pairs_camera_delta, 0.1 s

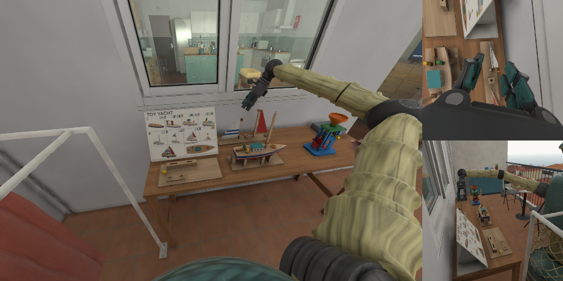R 216 -218 860, -46 66 60, 19 -59 79, 45. Camera 619, 0 -80 -60

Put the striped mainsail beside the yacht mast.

position x=-9 y=+11 z=+29 rotation rx=+0.0 ry=-6.8 rz=-5.1
